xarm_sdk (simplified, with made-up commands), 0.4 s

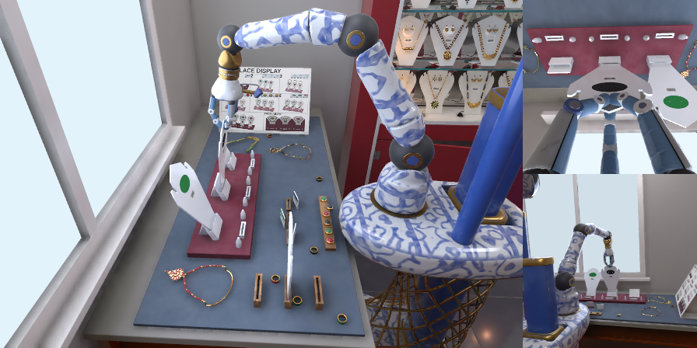R 584 -127 1155, 14 0 -99, 51 86 7, 1, tips 0 -7 146, 6 3 146, -10 6 146. Base. Camera 412 826 1602, 5 -83 -55, -100 -6 -1
arm.set_servo_cartesian([584.4, -127.1, 1155.2, 176.0, 6.9, 148.8])
arm.set_gripper_position(3)
arm.move_thumb(0.0, -7.1, 145.8)
arm.move_index(5.8, 2.6, 145.8)
arm.move_middle(-9.8, 5.8, 146.1)
base.move(0.0, 0.0, 0.0)

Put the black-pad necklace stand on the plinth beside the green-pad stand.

arm.set_servo_cartesian([629.8, -127.6, 1152.6, 174.5, 9.5, 148.0])
arm.set_gripper_position(0)
arm.move_thumb(0.0, 3.0, 140.4)
arm.move_index(-7.7, -5.0, 136.5)
arm.move_middle(4.9, -2.7, 136.7)
